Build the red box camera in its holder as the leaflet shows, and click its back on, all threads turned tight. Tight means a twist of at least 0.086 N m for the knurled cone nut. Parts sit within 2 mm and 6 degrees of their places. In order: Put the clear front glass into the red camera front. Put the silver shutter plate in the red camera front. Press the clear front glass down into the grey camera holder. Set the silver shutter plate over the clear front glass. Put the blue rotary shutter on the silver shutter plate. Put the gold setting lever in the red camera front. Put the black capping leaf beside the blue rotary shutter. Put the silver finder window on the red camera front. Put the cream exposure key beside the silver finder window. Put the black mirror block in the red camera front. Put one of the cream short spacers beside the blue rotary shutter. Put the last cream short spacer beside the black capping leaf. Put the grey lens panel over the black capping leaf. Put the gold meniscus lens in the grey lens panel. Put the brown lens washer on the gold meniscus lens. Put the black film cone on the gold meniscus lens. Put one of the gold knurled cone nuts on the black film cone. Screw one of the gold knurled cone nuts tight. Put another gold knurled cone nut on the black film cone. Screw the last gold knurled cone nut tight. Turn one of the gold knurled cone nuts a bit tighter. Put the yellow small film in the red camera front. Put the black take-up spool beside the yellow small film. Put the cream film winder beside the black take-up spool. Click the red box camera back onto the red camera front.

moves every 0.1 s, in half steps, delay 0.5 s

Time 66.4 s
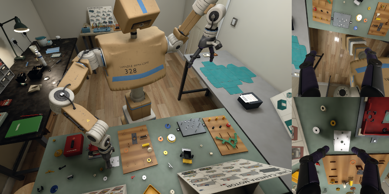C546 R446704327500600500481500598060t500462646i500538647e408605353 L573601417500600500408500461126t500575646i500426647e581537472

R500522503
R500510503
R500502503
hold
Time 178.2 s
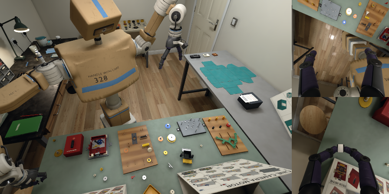C546 R363695299491599514584500555014t500485645i500516646e344600329 L532601419500600500418500442126t500575646i500426647e529537474

R604498583502520499500e572502477
R604498583503522497500e586492476
R603498581502522499500e593496481 Le500500497
R595504577502518499500e592506489
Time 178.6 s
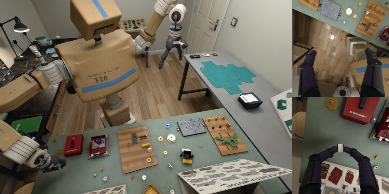C546 R384693315493599514591501542014t500485645i500516646e348599327 L532601419500600500418500442126t500575646i500426647e529537474

R567526556502514499500e569524495
R537544529e541534500
R511554514e520544502
R501546504e505540503
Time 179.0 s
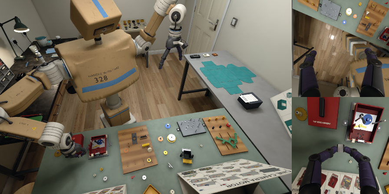C546 R406693331495599515596500528014t500485645i500516646e362599322 L532601419500600500418500442126t500575646i500426647e529536474

R498528501
hold
hold
hold
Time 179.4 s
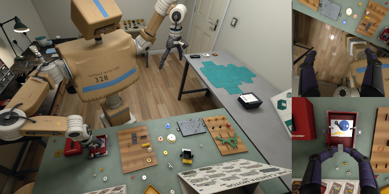C546 R421699343497599516598500518014t500485645i500516646e378604321 L533601419500600500418500442126t500575646i500426647e529537474

R498508501
R498518501
R498522501
R500518500
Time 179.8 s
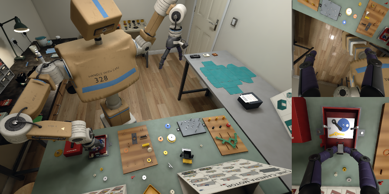C546 R421705343497599516598500518014t500485645i500516646e379609321 L532601419500600500418500442126t500575646i500426647e529537474

R498512501
R498508501
hold
hold
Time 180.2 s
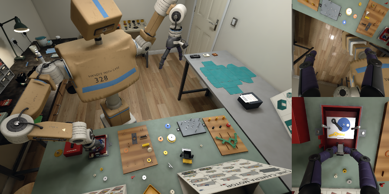C546 R421708343497599516598500518014t500485645i500516646e379610321 L533601419500600500418500442126t500575646i500426647e529537474

R500498503
R498496501
hold
R497498500
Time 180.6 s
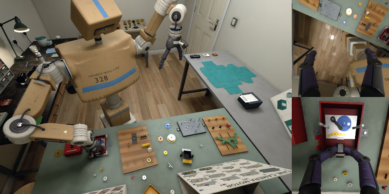C546 R421711343497599516598500518014t500485645i500515646e379612322 L533601419500600500418500442126t500575646i500426647e529537474

R501498502
R503498503
R502498506
R499498506
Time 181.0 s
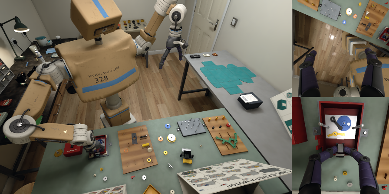C546 R421711343497599516598500518014t500485645i500515646e379612322 L533601419500600500418500442126t500575646i500426647e529537474

R497498505
R495498504
R496498501
R496498498
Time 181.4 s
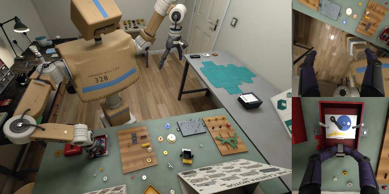C546 R421711343497599516598500518014t500485645i500515646e380612322 L533601419500600500418500442126t500575646i500426647e529537474

R499498496
R503498497
R504496502
R504496505
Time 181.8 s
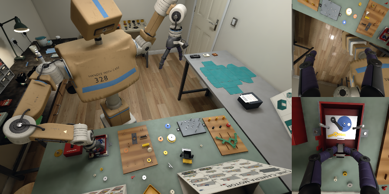C546 R421711343497599516598500518014t500485645i500515646e379613322 L533601419500600500418500442126t500575646i500426647e529537474

R501498504
R498500504
R497500503
R497498503
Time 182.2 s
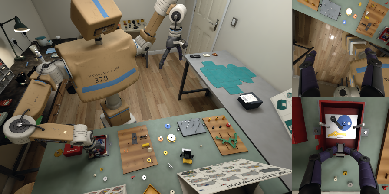C546 R421711343497599516598500518014t500485645i500515646e379613322 L533601419500600500418500442126t500575646i500426647e529537474

hold
hold
hold
hold
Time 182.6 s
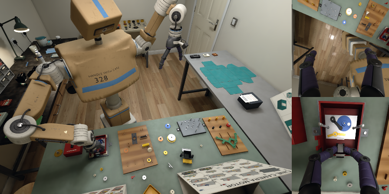C546 R421711343497599516598500518014t500485645i500515646e379613322 L533601419500600500418500442126t500575646i500426647e529537474

R498498501
hold
hold
R498502501
R498504501
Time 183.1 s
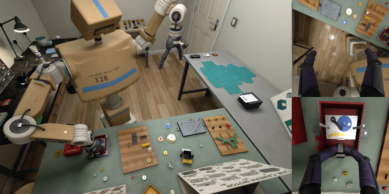C546 R421711343497599516598500518014t500485645i500515646e379613322 L533601419500600500418500442126t500575646i500426647e529537474

hold
hold
Rt500512495i500483493
Rt500504499i500494498
